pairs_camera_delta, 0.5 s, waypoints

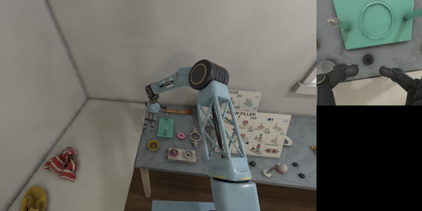R -35 104 1142, -1 76 65, -31 61 -72, 44, tips 0 -35 158, 30 125 157, 0 32 160, -30 119 162. Base. Camera 1736, 0 -73 -68

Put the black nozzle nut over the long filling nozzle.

position x=-2 y=+21 z=+19 rotation rx=+0.1 ry=+0.0 rz=+0.1 grip=+1 thumb thumb_x=+0 thumb_y=+0 thumb_z=+0 index index_x=+0 index_y=+1 index_z=+0 middle middle_x=+0 middle_y=+0 middle_z=+0 ring ring_x=+0 ring_y=+6 ring_z=-6 | base forward=+0 left=+0 turn_left=+0.0
